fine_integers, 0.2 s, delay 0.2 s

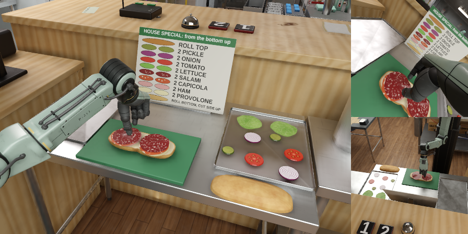R 539 -35 88, 0 0 -100, 95 30 0, 19, tips 20 30 149, 20 83 150, 8 52 86, -13 48 79. Base. Camera -44 -516 609, 73 40 -54, 50 -86 4
53867,-3518,8799,18522,25362,-38,1873,1950,2965,14877,2036,8283,14973,841,5214,8592,-1329,4824,7892,0,0,0

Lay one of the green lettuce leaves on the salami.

53863,-3523,9497,18522,25362,-39,1889,1968,3014,14829,2023,8303,14970,741,5204,8947,-1327,4840,7934,1,1,0
